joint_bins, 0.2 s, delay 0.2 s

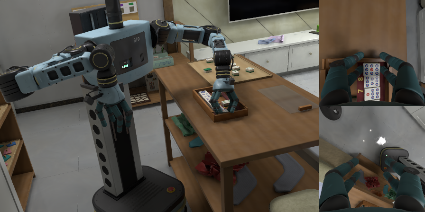R joints 93 83 -78 124 -81 102 41, 373 -329 188, 0 0 -100, -100 -1 0, 56, tips 19 -36 131, 19 36 131, -19 36 131, -19 -36 131. L joints 61 63 -74 117 76 -60 108, 468 163 44, 25 -37 -89, -58 -80 17, 33, tips 18 24 131, 19 -25 131, -19 -26 131, -19 25 131. Torso joints 604. Base. Camera 1112 -862 648, -64 64 -42, 74 67 -11

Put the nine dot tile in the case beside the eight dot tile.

128 128 128 128 128 128 128 127 128 128 128 128 128 128 128 128 128 128 128 128 128 128 128 129 125 127 130 76 128 128 128 128 128 128 128 128 128 128 128 128 128 128 128 128
